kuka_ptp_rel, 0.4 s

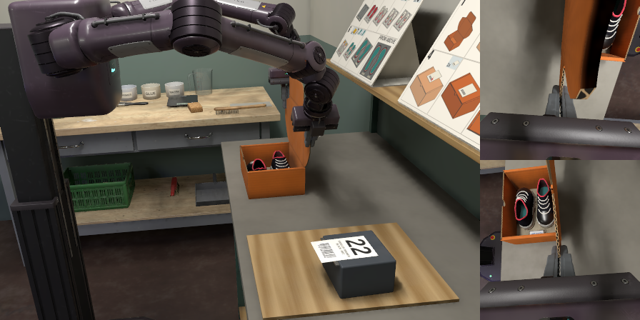R joints 100 23 -123 64 -38 42 -122, 633 -71 1034, 0 54 -84, 100 0 0, 2. L joints 106 23 -126 57 -72 28 34, 631 255 1052, 0 0 -100, -100 0 0, 2. Torso joints 832. Base. Camera 363 -1213 1449, 7 93 -37, 99 -9 -5

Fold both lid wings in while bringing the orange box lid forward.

R: PTP_REL {A1 -0.17, A2 4.48, A3 3.40, A4 7.24, A5 -0.45, A6 -8.09, A7 6.20}
R: GRIP(0.5)
L: PTP_REL {A1 -0.22, A2 1.72, A3 2.34, A4 2.13, A5 -1.28, A6 -2.26, A7 7.03}
L: GRIP(0.0)
